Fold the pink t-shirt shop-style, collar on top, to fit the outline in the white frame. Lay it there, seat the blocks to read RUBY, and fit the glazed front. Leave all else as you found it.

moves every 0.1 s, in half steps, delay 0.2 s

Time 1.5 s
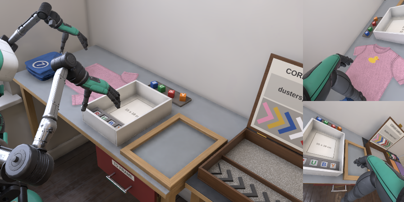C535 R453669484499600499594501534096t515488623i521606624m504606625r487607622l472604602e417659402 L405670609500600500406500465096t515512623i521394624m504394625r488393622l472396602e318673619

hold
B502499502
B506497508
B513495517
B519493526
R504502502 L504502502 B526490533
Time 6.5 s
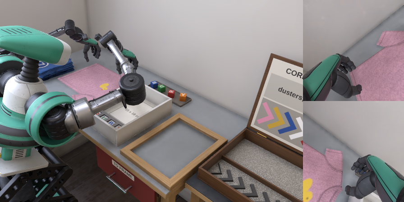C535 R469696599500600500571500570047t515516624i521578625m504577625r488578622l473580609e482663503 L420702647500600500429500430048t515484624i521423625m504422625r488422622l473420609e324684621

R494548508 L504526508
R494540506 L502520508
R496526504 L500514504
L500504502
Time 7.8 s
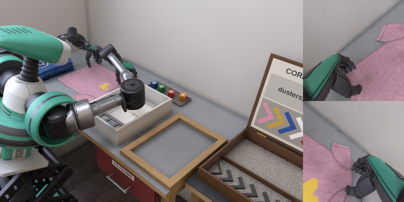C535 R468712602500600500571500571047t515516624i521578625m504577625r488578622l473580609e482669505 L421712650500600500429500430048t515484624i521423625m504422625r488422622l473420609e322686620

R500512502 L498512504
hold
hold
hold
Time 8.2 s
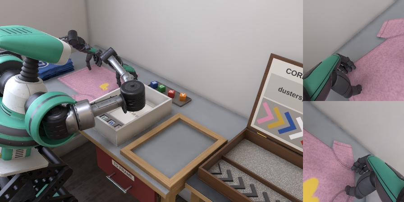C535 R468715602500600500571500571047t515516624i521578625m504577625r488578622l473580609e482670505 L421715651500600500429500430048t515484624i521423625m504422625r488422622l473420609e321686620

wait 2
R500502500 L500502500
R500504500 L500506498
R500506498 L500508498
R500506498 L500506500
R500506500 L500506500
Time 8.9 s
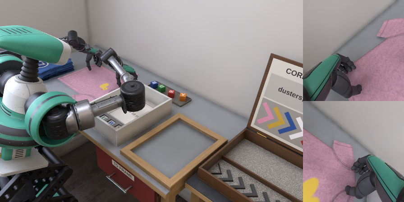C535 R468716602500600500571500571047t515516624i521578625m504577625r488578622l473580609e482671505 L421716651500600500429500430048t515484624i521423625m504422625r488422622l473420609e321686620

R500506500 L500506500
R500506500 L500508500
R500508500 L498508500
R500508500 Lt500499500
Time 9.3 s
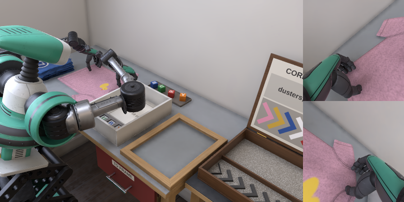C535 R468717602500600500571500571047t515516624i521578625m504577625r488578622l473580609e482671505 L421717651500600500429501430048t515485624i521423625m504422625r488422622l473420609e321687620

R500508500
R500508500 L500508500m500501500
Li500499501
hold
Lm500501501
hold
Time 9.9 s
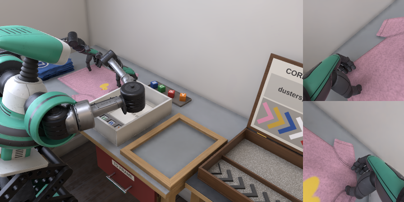C535 R468718602500600500571500571047t515516624i521578625m504577625r488578622l473580609e482672505 L421717651501600501429501430047t515484624i521423626m504422625r488422622l473420609e321687620

Lt500500501
hold
Rt500505500i500495500m500496500r500495500l500495500 Lt500495500i500506500m500506500r500505500l500505500
R500508500500500502500 L500508500500500500500t500494500
Rm500496500r500495500l500495500 L498508500502500498500i500507500m500506500r500505500l500505500
Rt500504500i500496500m500496500r500495500l500495500 Lt500495500i500507500m500505500r500505500l500505500
R500506502498500500500t500504500i500496500m500496500r500495500l500495500 Lt501494500i500508500m500505500r500505500l500505500
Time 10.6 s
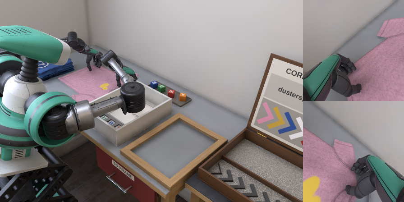C535 R468718602499600500571500571041t515518624i521574625m504574625r488573622l472575609e482672505 L421717651502600501429502430038t514481625i521428626m504428625r488427622l473425609e320687620

Rt500504500i500496500m500496500r500495500l500495500 Li500508500m500505500r500505500l500505500
R502508502t500505500i500496500m500496500r500495500l500495500 Lt500493499i500508499m500505500r500505500l500505500
Rt500505500i500496500m500496500r500495500l500495500 Lt500493499i500508499m500505500r500505500l500505500
Rt500505500i500496500m500496500r500495500l500495500 Lt500494500i500507500m500505500r500505500l500505500
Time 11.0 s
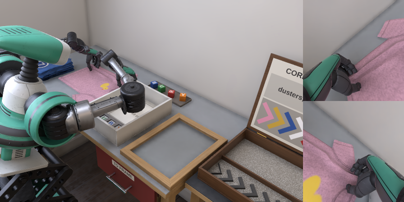C535 R468718602499600500571501571033t515521624i521570625m504569625r488567622l472569609e482672505 L420717651502600501429502430026t515477625i521437626m504435625r488433622l473431609e320687620

Rt500506500i500496500m500496500r500494500l500495500 Lt500495500i500505500m500505500r500505500l500505500
Rt501506500i500496500m500496500r500494500l500495500 Lt500495500i500506500m500505500r500505500l500505500
Rt501506500i500496500m500496500r500494500l500495500 Lt500494500i500507500m500505500r500505500l500505500
Rt500507499i500496500m500496500r500494500l500495500 Lt500494500i500507499m500505500r500505500l500505500
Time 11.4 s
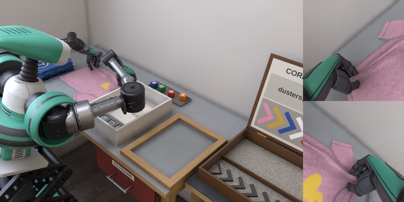C535 R468718602499600500571501571024t515525625i521565625m504564625r488560622l472562609e482672505 L420717651502600502429502430014t515471625i521445626m504441625r488440622l472438609e320687620

Rt500507499i500496500m500496500r500494500l500495500 Lt500494500i500507498m500505500r500505500l500505500
Rt500506500i500495500m500496500r500494500l500495500 Lt500493500m500505500r500505500l500505500
Rt500505500i500495500m500495500r500494500l500495500 Lt501492499m500505500r500506500l500505500
R500508500t500505500i500495500m500495500r500495499l501495500 Lt501497499m500505500r500506500l500505500
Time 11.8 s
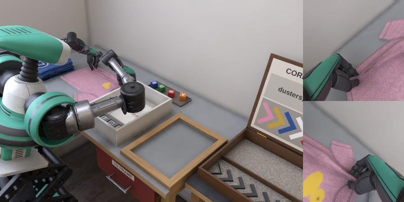C535 R468718602499600500571501571013t515532624i521560625m504559625r488552622l472556609e482672505 L420717651502600502429502430003t514467625i521451625m504447626r488446622l472444609e320687620

Rt500506500i500495500m500495500l501495500 Lt501489497m500502499r500505500l500505500
Rt500506500i500495500m500495500 Lt503474491i499511496m500505497
Rt500507500i500494500m500495500 Lt505462482i498518492m501508495
Rt500503499i500493499m500494499 Lt506459478i497522489m501510494
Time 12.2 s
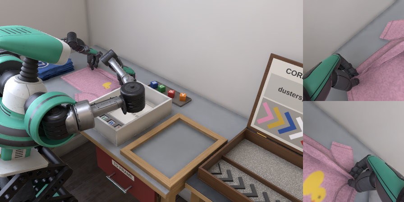C535 R468718602499600500571501571005t515535625i521555626m504554626r488547621l473550609e482672505 L420717651502600502429502430000t515464625i522450626m504450625r488452622l472450609e320687620

Ri500492498m500493499 Lt506459478m501511494
Rt502521493i499489496m500494497 L500510502
R500508498t504536486i498484493m501492495
Rt506546477i497478489m501489493 Lm497511494
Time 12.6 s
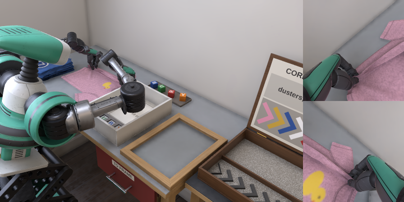C535 R468718602499600500571501571002t514534626i522551626m504550626r488547621l473549609e482672505 L420717651502600502429503430000t515463625i521450626m508450625r488453622l472451609e320687620

hold
Rt506544476i497476488
L500508502i497523488
hold
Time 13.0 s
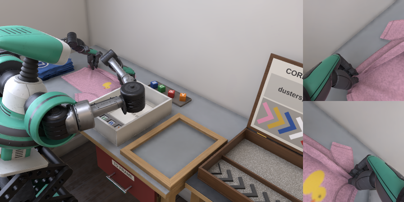C535 R468718602499600500571501571000t514537626i521552626m501552626r487547621l473549609e482672505 L420717651502600502429503430000t514461624i522449626m502452624r488453622l472451609e320687620

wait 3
R502500500 L500500502498500502500
R502492502 L502492502
R502482502 L502482502498502502500
R502474502500502498500m504486493 L502474502500502502500
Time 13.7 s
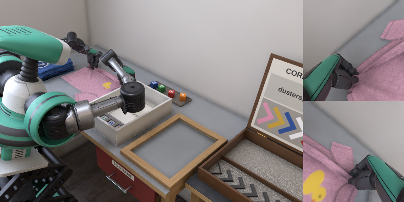C535 R468717602499600499571501571000t514537626i521552626m501552626r487547621l473549609e482671505 L421716651501600501429501430000t515461624i522449626m502452624r488453622l472451609e321687620

R500468500 L500468502498500502500
R500466502i497475488 L502468502
R502466502t507544476 L504466504500500502500
R504466504 L504466504500500502500
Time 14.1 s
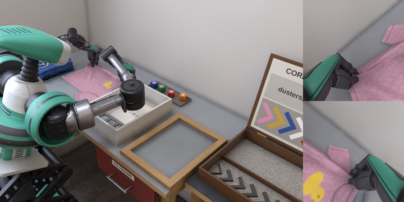C535 R468711602500600499571501570000t514537625i521552626m501552626r487547621l473549609e482669506 L421710651500600500429500430000t515460624i522449626m502452624r488453622l472451609e323686621

R504466504t506545476 L504466504
R504468504 L504468506
R506470504 L504470506
R506472504 L504472506
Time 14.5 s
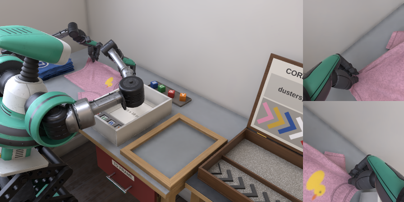C535 R469705603500600499571501570000t514537626i522552626m501552627r487547621l473549609e481666506 L422704652499600499429499430000t515460624i522449626m502452624r488453622l472451609e326684622

R506476504 L504476506
R504482504 L504478506
R502490502
hold
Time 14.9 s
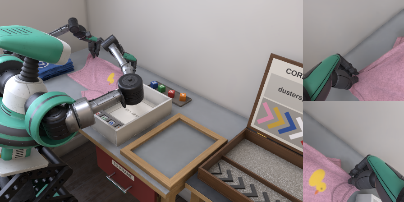C535 R471700604500600499571501570000t514537626i522552626m501552627r487547621l473549609e480664507 L423699653499600499429499430000t515460624i522449626m502452624r488453622l472451609e329683622

hold
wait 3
R502488502502500498500 L502488502502500498500
R506478504504500496500 L504478504504500496500
R508468506506500494500 L506468508506500496500
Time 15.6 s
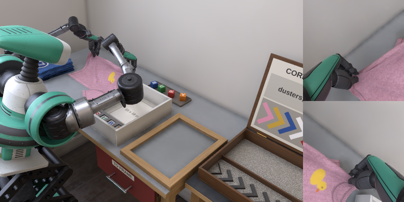C535 R471699604500600500571500570000t514537626i522552626m501552627r487547621l473549609e480663507 L423698654499600499429499430000t515460624i522449626m502452624r488453622l472451609e329683622

R508466508506500494500 L506466508506500496500
R509464510506500494500 L509462510506500494500
R509462510506500494500 L511460509508500492500
R511456509508498494500 L511458509508500492500
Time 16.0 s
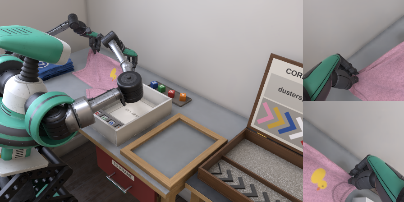C535 R473693606504600503571495570000t514537626i522552626m501552627r487547621l473549609e479661507 L424692655503600503429504430000t515460624i522449626m502452624r488453622l472451609e331682623

R511454509510500491500 L511454509508500492500
R512452509510500491500 L511452511510500491500
R513452511508500492500 L513450513510500491500
R513450511508500492500 L513450513510500491500e512482503
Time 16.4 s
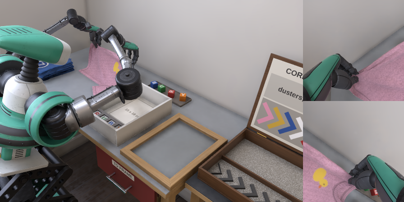C535 R475684608509599509571487570000t514537626i522552626m501553627r487547621l473549609e478657507 L427683658508599508429512430000t515460624i522449626m502452624r488453622l472451609e334680623

R513448513510500491500 L515448513509500489500
R513448513510500491500 L513448513509498489500
R515446513510500491500 L515446513507500490500
R515448513508500492500 L515448513508500492500
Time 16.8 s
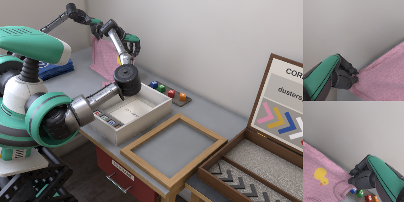C535 R478674611514598514570480569000t514537626i522552626m501553627r487547621l473549609e477654508 L430673661515598515430521431000t515460624i522449626m502452624r488453622l472451609e337677624

R515450513508500492500 L515448515510500491500
R515450515508500492500 L515450515510500491500
R513452515510500491500 L513450515508500492500
R513452513510500491500 L515452513508500494500
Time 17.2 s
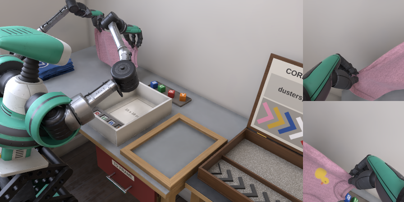C535 R481664614520596519568472568000t514538626i522552626m501553627r487547621l473549609e474650509 L433663664520596520432529433000t515460624i522449626m502452624r488453622l472451609e341674624

R513454511508500492500 L513454511508500494500
R513456511508500494500 L513458511508500494500
R513460511508500494500 L513460511508500492500
R513464511506500494500 L513462511508500494500
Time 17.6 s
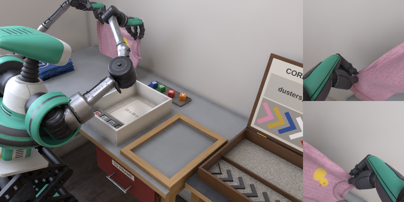C535 R484654617525594525566465566000t514538626i522552626m501553627r487547621l473549609e471647511 L436653667525594525433535434000t515460624i522449626m502452624r488453622l472451609e346671624

R511466511506500494500 L511464511506498494500
R509468510506500494500 L508470508504500494500
R508474506 L506474508504500496500
R504484504 L504484504504500498500
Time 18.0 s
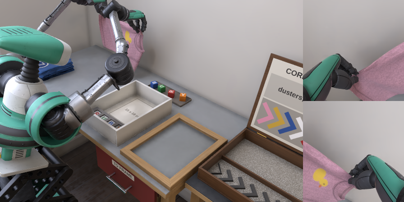C535 R487647620529591528565459564000t514538626i522552626m501553627r487547621l473549609e469645512 L439646670529592528435540436000t515460624i522449626m502452624r488453622l472451609e349668623

R500494502502500500500
hold
R500500498
hold
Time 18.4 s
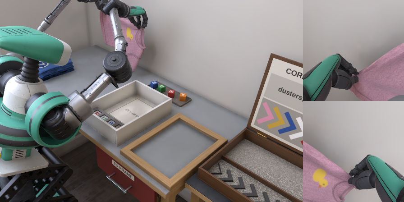C535 R487644621530591530564458564000t514538626i522552626m501553627r487547621l473549609e468644513 L440643670530591530435542436000t515460624i522449626m502452624r488453622l472451609e350668623

hold
hold
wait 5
R511490509504500496500 L511488509502500496500
R521482519506500494500 L521478519506500494500e514488495
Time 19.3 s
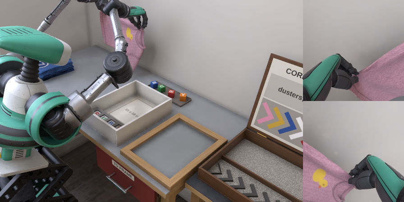C535 R487644621530591530564458564000t514538626i522552626m501553627r487547621l473549609e468644513 L440643670530591530435542436000t515460624i522449626m502452624r488453622l472451609e350668623

R531484526508500492500 L529482527508500492500e522486497
R531494526508500492500 L529492527508500494500e522492497
R521506519 L521506519504500496500e514502499
R508510506 L510510505
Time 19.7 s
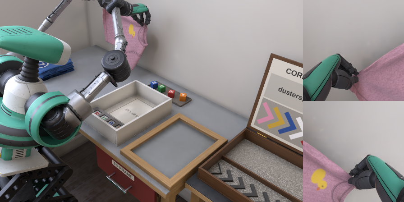C535 R493642625534588534562452562000t514538626i522552626m501553627r487547621l473549609e466645515 L445641675534588533437547438000t515460624i522449626m502452624r488453622l472451609e354666622

R491520488 L491520490
R481526477500500500500 L479528479500500500500
R477530473498500502500 L473532473498500502500
R475532473496500504500 L475534473496500504500
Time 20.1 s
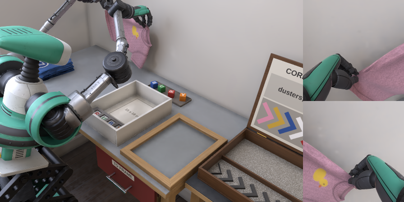C535 R492646625535587534562451562000t514538626i522552626m501553627r487547621l473549609e469646513 L444644674535587534438549439000t515460624i522449626m502452624r488453622l472451609e351669623

R477532475494500504500 L477532475494500504500
R479530477494500504500 L479530477494500504500
R481530479496502504500 L479530479496500504500
R479530479496500504500 L479530479496500504500
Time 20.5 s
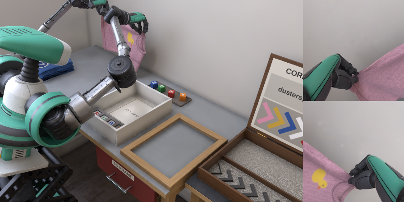C535 R488652620533589532563454563000t514538626i522552626m501553627r487547621l473549609e473648509 L440651669532589532437545437000t515460624i522449626m502452624r488453622l472451609e344673624

R479530477494500504500 L477530479494500504500
R479528479494500504500 L479528479494500504500
R481528479496500506500 L479530479494500506500
R479530479496500506500 L479530479
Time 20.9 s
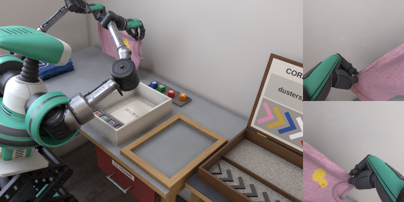C535 R483659615530591529564458564000t514538626i522552626m501553627r487547621l473549609e476649506 L435657665530591529436542436000t515460624i522449626m502452624r488453622l472451609e339676624

R479530477494500504500 L479530477496500504500
R479528475494500504500 L477528477494500504500
R477524475494500504500 L475526477494500506500
R477524475494500506500 L475524475494502506500
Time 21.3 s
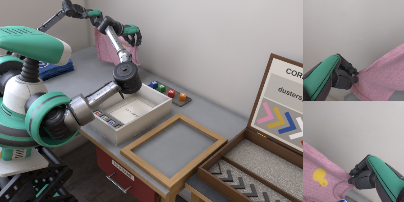C535 R479665611527592527566462565000t514538626i522552626m501553627r487547621l473549609e478651504 L431664660527592527435538435000t515460624i522449626m502452624r488453622l472451609e333678623

R477524475494500506500 L475524475494502506500e474498495
R477526475494500506500 L477526475494500506500e470496494
R479526475494500504500 L477526477494500506500e472498493
R479526477494500504500 L477526477494500506500
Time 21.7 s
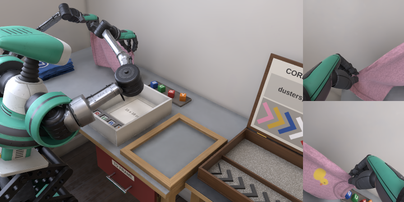C535 R474670606523594523567467566000t514538626i522552626m501553627r488547621l473549609e480652502 L426669655524594523433533434000t515460624i522449626m502452624r488453622l472451609e327678622

R479530477494500504500 L477530477494500506500
R479528479494500506500 L479528479494500504500
R479530477494500506500 L479530479494500504500
R479528477494500504500 L479528479494500504500
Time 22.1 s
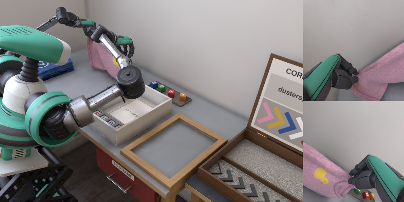C535 R470676601520596520568471567000t514538626i522552626m501553627r488547621l473549609e481653500 L422675651520596520432528433000t515460624i522449626m502452624r488453622l472451609e322679621

R481530479494500504500m504485492 L477530479494500506500
R481530481494500504500 L479530479494500506500
R481532479494500504500 L479532479
R481530479494500504500 L479532479496500504500
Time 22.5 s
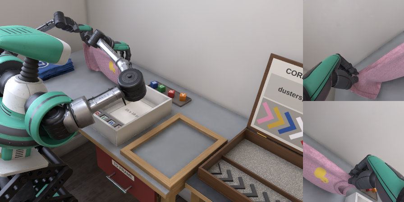C535 R465683597517597517569476568000t516538626i522552626m507553627r488547621l473549609e482655499 L417681646517597516431523431000t515460624i522449626m502452624r488453622l472451609e316679619

R479530479496500506500t505545476 L479530479494500504500
R479530479496500506500e506518498 L479530479494500506500
R481532479494500504500 L479530479494500506500
R481530479494500504500 L479532479494500506500
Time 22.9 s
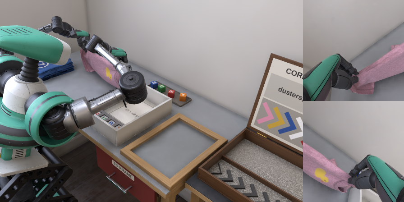C535 R461689593514598514570481569000t516538626i522552626m509554627r488547621l473549609e483658498 L413688642514598513430519431000t515460624i522449626m502452624r488453622l472451609e311679617

R479530479494500504500 L479530479
R479530477496500504500 L479530479496500504500
R481530477496500504500 L479530479496500504500
R481532479494500504500 L479530479494500504500
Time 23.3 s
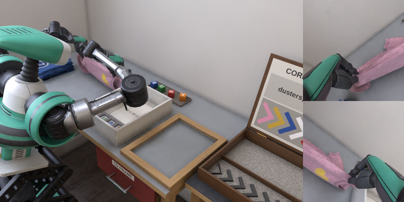C535 R457696588511599510570485570000t516538626i522552626m509554627r488547621l473549609e484660497 L409694638511599511430515430000t515460624i522449626m502452624r488453622l472451609e305678614

R481532479494500504500 L479530479494500504500
R479530479494500504500 L479530479494500504500
R479530479496500504500 L479532479496500506500
R479530479496500504500 L479530477496502506500
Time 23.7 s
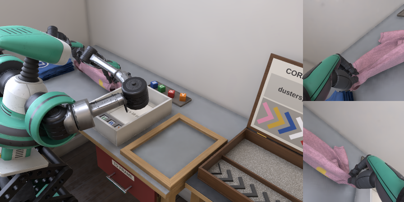C535 R453702584508599507571489570000t516538626i522552626m509554627r488547621l473549609e485663497 L405701633508599507430511430000t515460624i522449626m502452624r488453622l472451609e300676611

R479530477494500506500 L477528477494500504500
R479526477494500506500 L477528477494500504500
R479526477494500504500 L477528477494500504500
R479528477494500504500 L477528477494500506500
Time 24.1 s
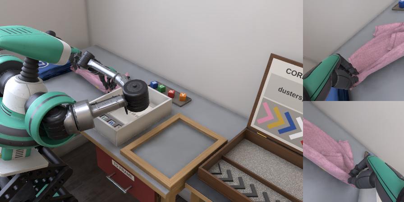C535 R448708579504600504571494570000t516538626i522552626m509554627r488547621l473549609e485665496 L400707629505600504429506430000t515460624i522449626m502452624r488453622l472451609e296673608

R477528475494500506500 L477526477494500506500
R479526477494500506500 L479524479496500506500
R487516485 L485514485
hold
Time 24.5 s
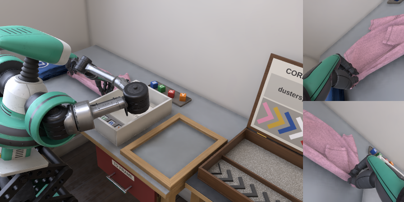C535 R444714575501600500571499570000t516538626i522552626m509554627r488547621l473549609e486668496 L395712624501600501429501430000t515460624i522449626m502452624r488453622l472451609e292671604

hold
hold
L500500500
L500500500
R498500498 L498502498
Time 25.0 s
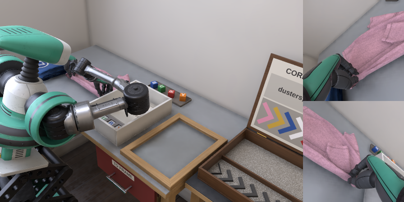C535 R443715574500600500571500570000t516538626i522552626m509554627r488547621l473549609e486668496 L395713623500600500429500430000t515460624i522449626m502452624r488453622l472451609e292670604

R496502496 L498504498
R496504494 L496506496498500500500
R496504496502498500500 L496506496
R498504496
hold
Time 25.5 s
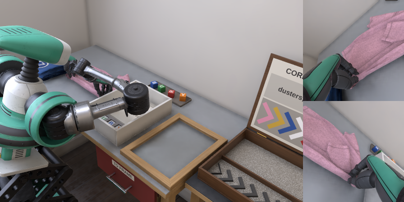C535 R443715573500600500571500570000t516538626i522552626m509554627r488547621l473549609e486668496 L394714623500600500429500430000t515460624i522449626m502452624r488453622l472451609e291670603

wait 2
R500498500 Li496524488
Rt503533484i498484493m496490494r499505501l498505501 Lt504473486i497515493m502502498r499496500l499495501
Rt500507496i499505500m496505498r499517502l498515501 Lt501497497i499496499m501487502r498485501l497485501
Rt498484499i497520500m497516498r500520501l499525500 Lt501517500i500483500m500478501r499475500l500477500
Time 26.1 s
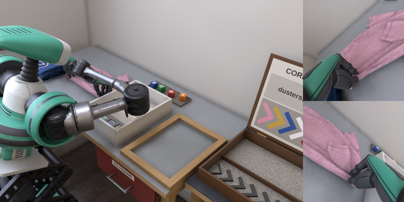C535 R442716573500600501571499571000t516538626i522552626m508554627r487547621l473549609e486669496 L394714623500600499429500430000t514460624i522448626m502452624r488453622l472451609e291670603

Rt498481499i496521500r500519499l501518499 Lt501523501i501480499m501478500
Rt499480499i497517498m499515499r501511499 Lt500521501i501482499m501485499r502489499
Rt500492500i499507499m500507500r501506499l501505499 Lt500509500i500492499m501494500r501495499l501494499
Rt500499500i499501500m500503500 Lt500502500i500499500r501498500
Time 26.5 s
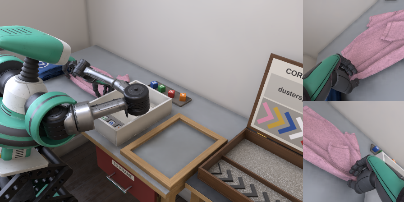C535 R442716573500600501571499571031t515523625i522571626m504569625r487570622l472572610e486669496 L394714623500600499429500430032t515476624i521430626m503429625r486429622l471428610e291670603

hold
Ri500499500r500501500
hold
hold
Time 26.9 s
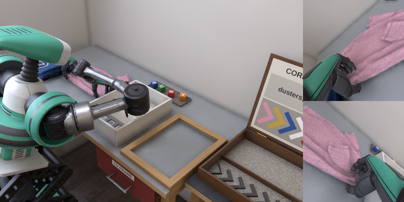C535 R442716573500600501571499571039t515520624i521574625m504574625r488574621l472576609e486669496 L394714623500600499429500430040t515481624i521427625m504426625r488426622l472423609e291670603

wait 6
R500486500 L500486500
R500470500 L500472500
R500458502498502500500 L500460500
R502456504 L502458502502502500500
R504454508 L504456504
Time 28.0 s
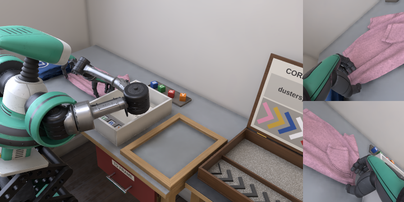C535 R442711573500600500571500570039t515520624i521574625m504574625r488574621l472576609e486666496 L394710623500600500429500430040t515481624i521427625m504426625r488426622l472423609e291670603

R509454510 L506456508
R513456517 L513456513
R519458525 L517458521
R524462533 L523460527
